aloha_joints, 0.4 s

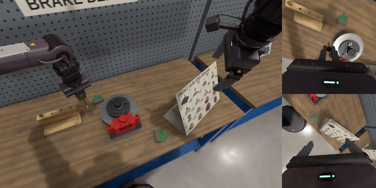R joints 154 52 -122 120 -82 27 -107, 444 -234 521, 29 0 -96, 94 -19 28, 110. L joints 104 48 -114 95 -75 -2 -4, 535 291 279, 13 11 -98, 64 -77 0, 16. Torso joints 931. Base. Head 0 50. Camera 133 1 787, 64 0 -77, 0 -100 0
[1.820, 0.843, -1.990, 1.656, -1.311, -0.035, -0.076, 0.15, 2.691, 0.909, -2.137, 2.102, -1.436, 0.467, -1.865, 1.00, 0.931, 0.000, 0.000, 0.000, -0.001, 0.879]

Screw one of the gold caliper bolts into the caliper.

[1.867, 0.509, -2.068, 1.657, -1.259, 0.061, 0.344, 0.00, 2.692, 0.910, -2.136, 2.102, -1.436, 0.468, -1.865, 1.00, 0.931, 0.000, 0.000, 0.000, 0.000, 0.879]
